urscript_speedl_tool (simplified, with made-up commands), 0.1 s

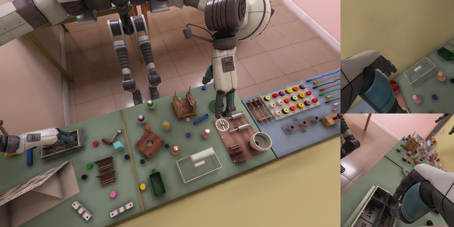R -490 698 177, 8 100 1, 94 -8 34, 17, tips 22 42 154, 29 79 155, 6 79 154. L 153 467 285, 0 100 0, -27 0 96, 119, tips 22 14 152, 30 -130 154, 6 -130 154. Base. Camera 767, 0 91 42, 100 0 0

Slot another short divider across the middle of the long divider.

right: speedl(in_tool([-0.081, 0.065, -0.100, 0.06, 0.00, 0.70]), a=5)
right: rq_move(226)
right: set_thumb([0.000, 0.000, 0.000])
right: set_index([0.000, 0.000, 0.000])
right: set_middle([0.000, 0.000, 0.000])
left: speedl(in_tool([0.000, 0.000, 0.000, 0.00, 0.00, 0.00]), a=5)
left: rq_move(0)
left: set_thumb([0.000, 0.000, 0.000])
left: set_index([0.000, 0.000, 0.000])
left: set_middle([0.000, 0.000, 0.000])
set_base([0.000, 0.000, 0.00])
